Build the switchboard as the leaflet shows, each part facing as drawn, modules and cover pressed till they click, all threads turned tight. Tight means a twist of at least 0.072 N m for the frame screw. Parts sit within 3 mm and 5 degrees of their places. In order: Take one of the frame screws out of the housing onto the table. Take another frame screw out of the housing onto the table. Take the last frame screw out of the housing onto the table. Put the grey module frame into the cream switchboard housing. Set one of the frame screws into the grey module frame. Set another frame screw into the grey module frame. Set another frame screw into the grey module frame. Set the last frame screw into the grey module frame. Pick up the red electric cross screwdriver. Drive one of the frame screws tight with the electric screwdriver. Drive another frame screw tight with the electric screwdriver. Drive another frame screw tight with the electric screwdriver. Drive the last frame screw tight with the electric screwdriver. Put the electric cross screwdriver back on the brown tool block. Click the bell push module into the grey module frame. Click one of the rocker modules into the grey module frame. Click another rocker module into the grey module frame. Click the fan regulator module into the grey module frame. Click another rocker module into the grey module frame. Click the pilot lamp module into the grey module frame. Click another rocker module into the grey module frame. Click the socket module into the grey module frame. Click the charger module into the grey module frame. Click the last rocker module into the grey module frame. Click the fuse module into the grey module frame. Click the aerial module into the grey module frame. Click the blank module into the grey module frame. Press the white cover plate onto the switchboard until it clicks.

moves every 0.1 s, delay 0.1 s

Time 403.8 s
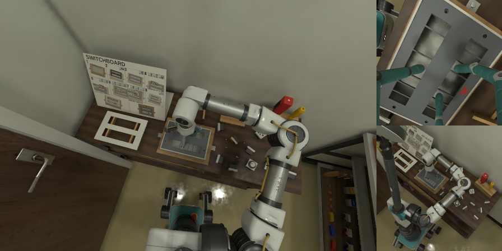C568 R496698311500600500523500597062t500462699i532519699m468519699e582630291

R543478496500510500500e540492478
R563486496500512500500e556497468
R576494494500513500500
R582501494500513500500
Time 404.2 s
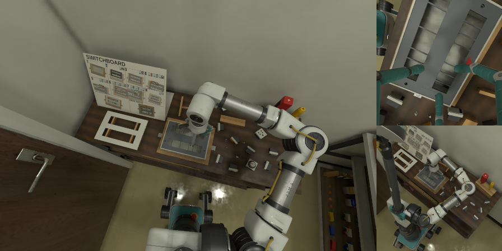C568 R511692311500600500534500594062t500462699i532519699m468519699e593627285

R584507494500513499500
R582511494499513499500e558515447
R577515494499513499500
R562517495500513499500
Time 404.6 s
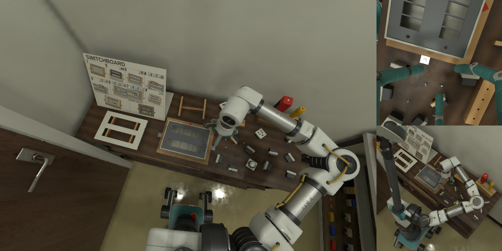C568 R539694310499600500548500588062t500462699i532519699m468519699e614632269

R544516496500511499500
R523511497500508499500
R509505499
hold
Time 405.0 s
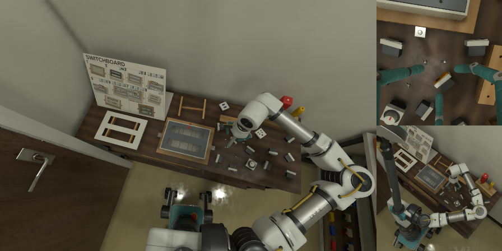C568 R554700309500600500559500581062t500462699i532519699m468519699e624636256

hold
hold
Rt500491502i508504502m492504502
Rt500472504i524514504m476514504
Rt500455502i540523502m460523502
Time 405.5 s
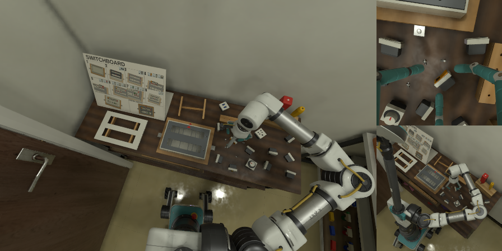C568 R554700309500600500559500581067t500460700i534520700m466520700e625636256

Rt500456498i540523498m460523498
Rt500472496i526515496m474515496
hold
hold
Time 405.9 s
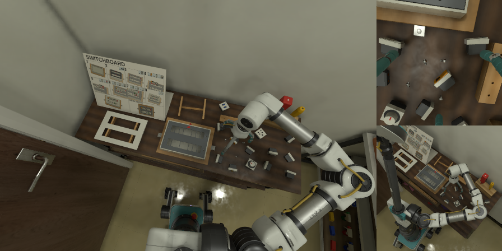C568 R554700309500600500559500581173t500407701i580547700m420546700e625636256

hold
R499498499t500502500i498499500m503499500
R499496499t500508500i493496500m507496500
R499495499t500512500i490494500m510494500
R499495499t500511500i490494500m510494500
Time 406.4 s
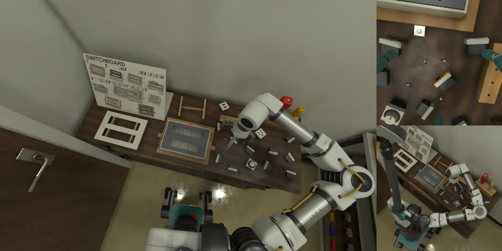C568 R554700309500600500559500581172t500408700i580546700m421546700e625636256

R499495499t500511500i490494500m510494500
R499495499t500511500i490494500m510494500
R499495499t500511500i490494500m510494500
R499495499t500511500i490494500m510494500
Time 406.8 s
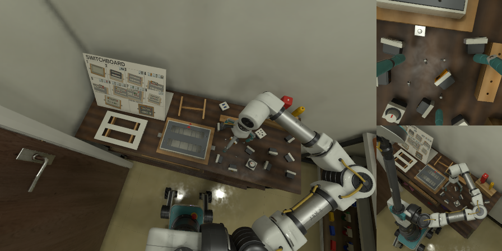C568 R554698309500600500559500581135t500426700i564537700m436537700e625636256

R499495500t500511500i490494500m510494500
R499494500t500511500i490494500m510494500
R499494499t500511500i490494500m510494500
R500494499t500511500i490494500m510494500
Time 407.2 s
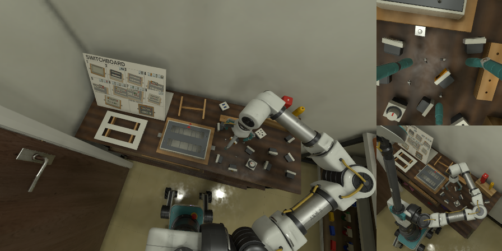C568 R554697309500600500559500581105t500441700i551529700m449529700e625635256

R500494499t500511500i490494500m510494500
R501494499t500512499i490494498m510494497
R501494499t500512488i490494487m511494486
R502494499500501500500t500512477i490494477m510494476
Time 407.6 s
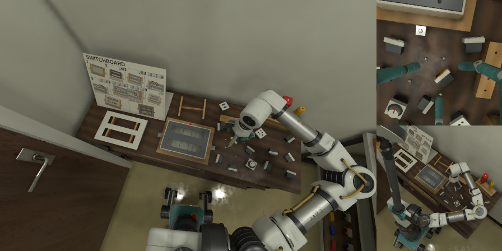C568 R555695309500600500559500581074t500456699i538521698m463521697e625635256

R503495499t500512471i490494472m510495473
R504496499t500511481i491495482m508495483
R504497499500501500500t500511492i491495492m508495493
R505498499t500509498i492496498m506497498
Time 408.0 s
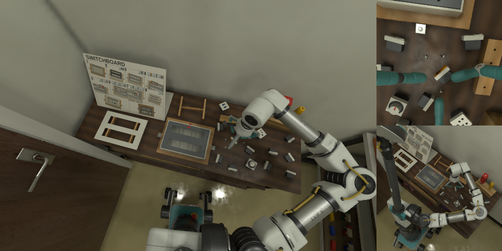C568 R556694309500600500560500580041t500473668i523513668m477513668e625634255

R505499498500502500500i495497499m505497499
R505499498t500505500i496498500m505498500
R505500498t500502499i498499499m502499499
R505500499500501500500t500507497i492495496m508496496
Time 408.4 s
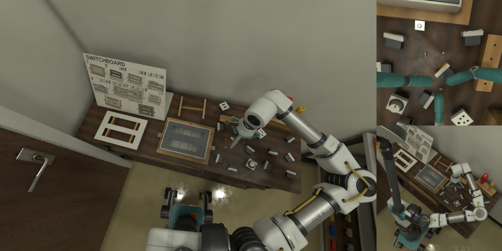C568 R558694309500600500561500579024t500482667i516509668m484510667e626635254

R505501499t500502499i498499499m502498499
R505501499t500505498i494497497m506496497
R505501499500501499500t500497503i503502503m497501503
R506502499t500497502
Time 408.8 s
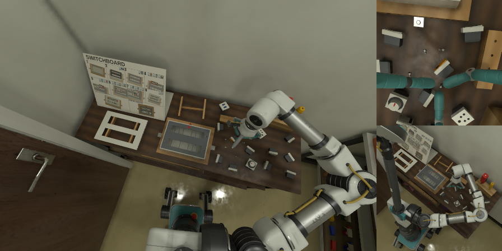C568 R560695309500600500562500579013t500487665i511506665m489506664e627635252

R506502499500502500500
R506502498
R505502498
R505502499500501500500
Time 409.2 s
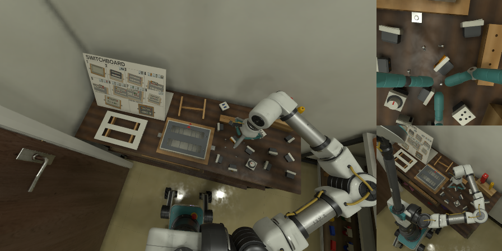C568 R562696308500600500563500578021t500483667i514508668m485508668e628636251

R505503499
R506503499500501499500
R506503499500501499500
R506503499
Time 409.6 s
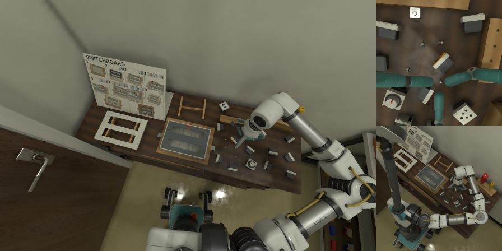C568 R565697308500600500564500577021t500483667i514508668m485508668e629637249

R506503499500501500500
R506503498500502500500
R506503498
R506504499
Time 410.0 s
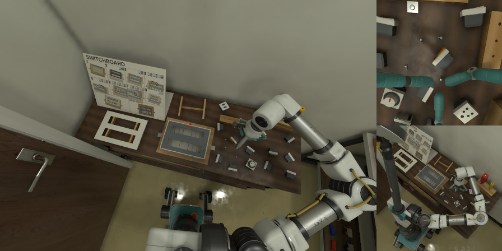C568 R567699308500600500565500576021t500483667i514508668m485508668e630638248

R506505499501501500500
R506505499
R506505499500501500500e503501494
R505505499500501500500
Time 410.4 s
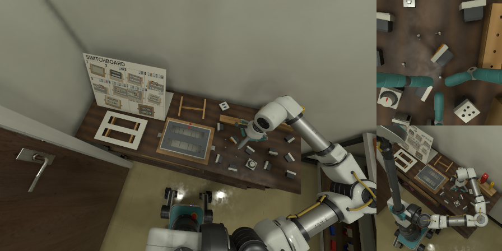C568 R569701308500600500566500575021t500483667i514508668m485508668e631639246

R505505499500502500500
R504505499
R504505498
R503505499500501500500
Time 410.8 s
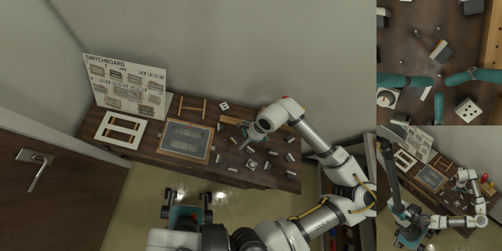C568 R571702308500600500567500574021t500483667i514508668m485508668e632639244

R503505499
R502505499
R502505499
R502506499500501499500
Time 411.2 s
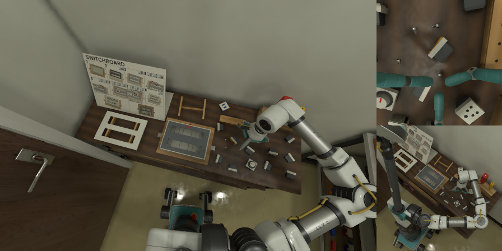C568 R572705308500600500568500573021t500483667i514508668m485508668e633640243

R502510499
R502513499
R501511499
hold
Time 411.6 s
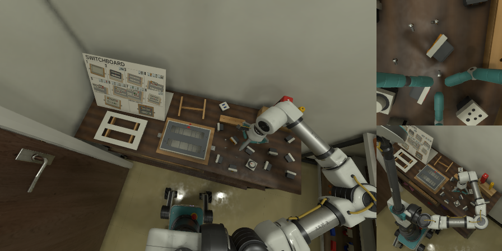C568 R574708308501600500569500573021t500483667i514508668m485508668e633641242

R499501499
hold
hold
R499508499500503501500
R499517498500505501500
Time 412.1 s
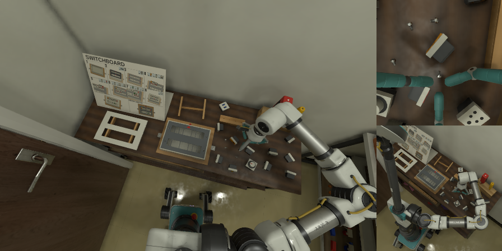C568 R574709308500600500569500573021t500483667i514508668m485508668e633642242

R500524498500505501500
R500523499500504500500
R499517499
R499511499
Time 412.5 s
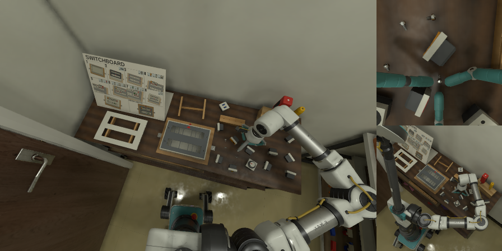C568 R574716307500600500572501569021t500483667i514508668m485508668e633644241

hold
hold
hold
Rt500504501i495497500m505498500
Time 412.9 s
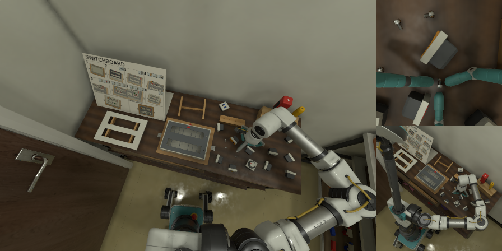C568 R574719307500600500573500569021t500483667i514508668m485508668e634645241

hold
Rt500504501m505498500
Rt500505500i495497500m504497500
Rt500505500m504497500
